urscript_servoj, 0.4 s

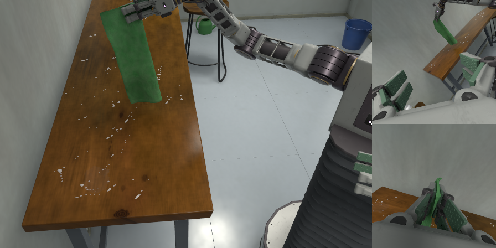R joints 134 112 -87 106 -128 71 25, 403 -814 408, 72 -63 -31, -66 -75 -2, 5. L joints 19 25 -19 140 -104 58 -38, 416 -31 243, 25 -97 -7, -91 -21 -36, 112. Torso joints 388. Camera 1063 -24 854, -57 -47 -68, -64 77 0
servoj([2.3376, 1.9557, -1.5179, 1.8555, -2.2368, 1.2342, 0.4279]) # right
rq_move(244) # right
servoj([0.3295, 0.4393, -0.3251, 2.4417, -1.8155, 1.0053, -0.6667]) # left
rq_move(0) # left
set_torso([0.388])

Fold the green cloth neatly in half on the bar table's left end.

servoj([2.3518, 2.0116, -1.4694, 1.9565, -2.2719, 1.3398, 0.4381]) # right
rq_move(240) # right
servoj([0.3315, 0.4386, -0.3258, 2.4406, -1.8167, 1.0058, -0.6650]) # left
